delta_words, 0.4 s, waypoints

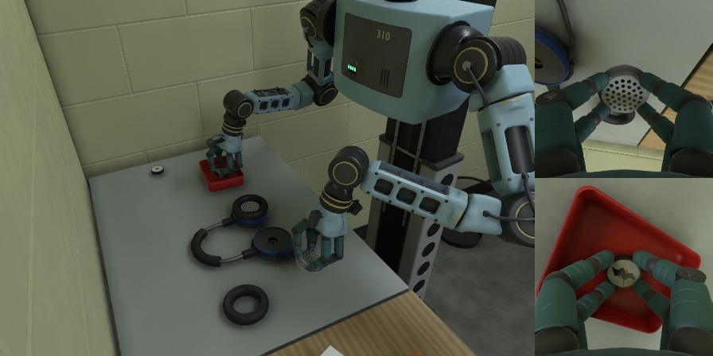R -163 676 1048, -30 95 -6, -74 -19 64, 18, tips 19 -17 130, 19 17 130, -19 18 131, -19 -18 130. L 74 619 614, -29 95 -8, 55 10 -83, 28, tips 19 22 130, 19 -22 131, -19 -22 131, -19 23 131. Base. Camera 705, -2 56 83, 100 3 0

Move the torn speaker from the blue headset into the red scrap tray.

R right 1 up 8 open 4t500497500i500503500m500503500r500497500 L right 0 close 15t499486496i505525490m505525490r505474489 B500500500
